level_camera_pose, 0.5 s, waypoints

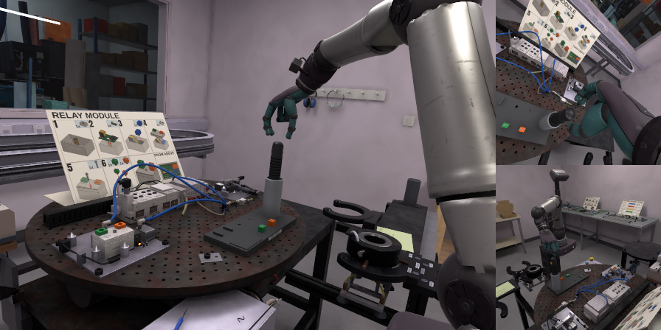R 95 77 835, 0 100 2, -74 -1 67, 48, tips 15 15 124, 24 78 125, 7 78 125, -10 40 66, -21 39 59. Base. Camera 1237, 2 21 98, 100 -9 0
R524519459500600502426499567048t500500500i500500500m500500500r500500500l500500500 B500500500

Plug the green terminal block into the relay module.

R524519459500600502426499567051t500493500i498508501m498487493
